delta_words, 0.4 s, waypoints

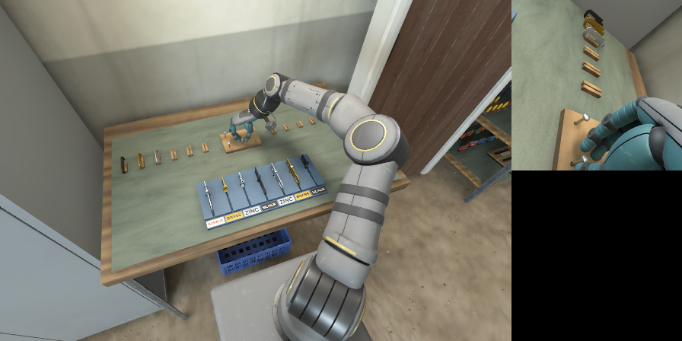R -43 573 576, 0 100 0, -98 0 19, 11, tips 13 27 105, 20 50 106, 5 51 105. Base. Camera 622, 0 79 61, 100 0 0

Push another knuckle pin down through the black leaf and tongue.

R left 1 down 1 away 1 close 11t500508500i500492499m500492500 B500500500
